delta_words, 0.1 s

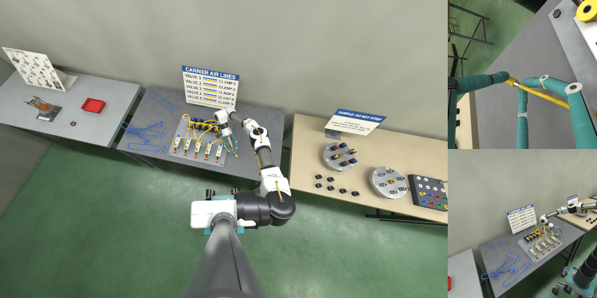R 73 1079 383, 34 59 -73, -8 79 60, 16, tips 0 -29 199, 6 3 200, -6 4 199. Base. Head -2 69. Camera 1138, 0 93 36, 100 0 0

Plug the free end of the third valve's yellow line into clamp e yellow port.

R right 0 tipaway 0 close 1t500500500i499500500m501499500 B500500500
